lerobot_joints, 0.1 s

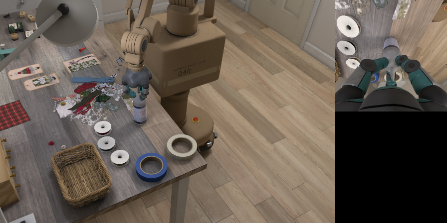R joints 49 37 137 2 92 -124, 389 -404 151, 0 4 -100, 25 97 4, 18, tips 0 -17 118, 18 10 122, -17 10 123. Torso joints 86. Camera 1290 -807 965, -63 38 -68, 48 88 3
{"j1.pos": 49.0, "j2.pos": 36.7, "j3.pos": 137.0, "j4.pos": 1.6, "j5.pos": 91.7, "j6.pos": -124.3, "grip.pos": 14, "thumb_x.pos": 0.0, "thumb_y.pos": -17.2, "thumb_z.pos": 118.4, "index_x.pos": 18.2, "index_y.pos": 10.5, "index_z.pos": 122.4, "middle_x.pos": -17.3, "middle_y.pos": 10.0, "middle_z.pos": 122.6, "t1.pos": 86.5}

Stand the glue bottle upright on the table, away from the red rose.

{"j1.pos": 49.0, "j2.pos": 36.8, "j3.pos": 137.0, "j4.pos": 1.6, "j5.pos": 91.7, "j6.pos": -124.3, "grip.pos": 4, "thumb_x.pos": 0.0, "thumb_y.pos": -18.2, "thumb_z.pos": 118.4, "index_x.pos": 17.2, "index_y.pos": 10.5, "index_z.pos": 122.3, "middle_x.pos": -16.3, "middle_y.pos": 10.0, "middle_z.pos": 122.6, "t1.pos": 86.5}
